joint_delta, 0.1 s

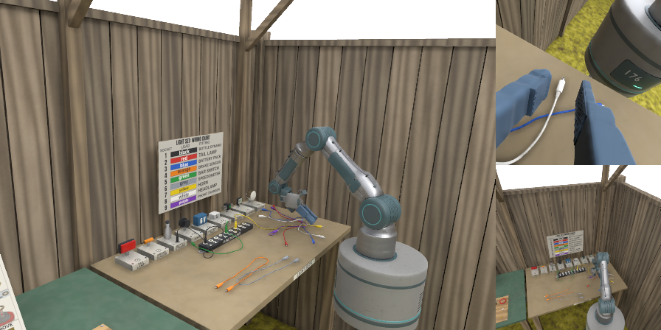R joints 20 48 97 -16 88 -21, 373 -199 926, -81 0 -58, -10 99 14, 34. Torso joints 188. Base. Camera -196 1503 1619, 48 -85 -23, -87 -50 5

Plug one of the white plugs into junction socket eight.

R499560475479550519500 B500500500
